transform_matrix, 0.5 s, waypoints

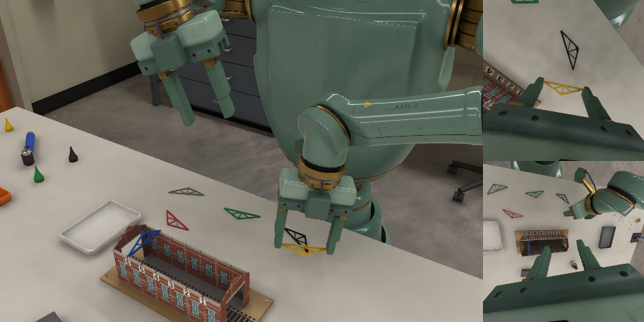R 497 -73 280, -7 33 -94, -18 92 34, 50. L 426 59 46, 9 -8 -99, -40 91 -11, 74. Camera 984 230 550, -76 -39 -52, -46 89 0
right matrix: -0.982 -0.175 -0.074 0.497 -0.190 0.925 0.331 -0.073 0.010 0.338 -0.941 0.280; gripper: 0.050
left matrix: -0.912 -0.399 0.094 0.426 -0.406 0.911 -0.076 0.059 -0.055 -0.107 -0.993 0.046; gripper: 0.074

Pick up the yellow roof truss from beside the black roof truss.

right matrix: -0.982 -0.175 -0.073 0.497 -0.190 0.925 0.330 -0.072 0.010 0.338 -0.941 0.280
left matrix: -0.924 0.158 0.347 0.452 -0.006 0.905 -0.426 0.021 -0.381 -0.396 -0.835 0.089; gripper: 0.069
